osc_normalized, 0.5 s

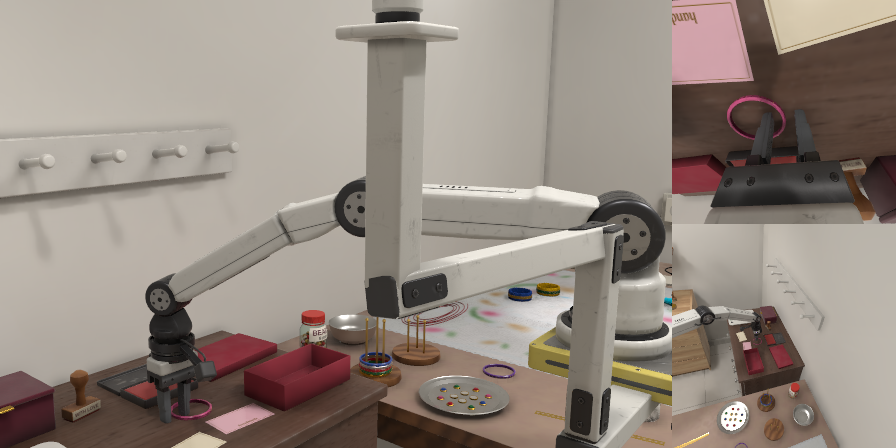R 688 242 833, 0 0 -100, 1 100 0, 24. Camera -156 858 1324, 63 -75 -19, -77 -64 0

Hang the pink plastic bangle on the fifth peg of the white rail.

[0.000, -0.001, -0.001, 0.000, 0.000, 0.000, 0.95]
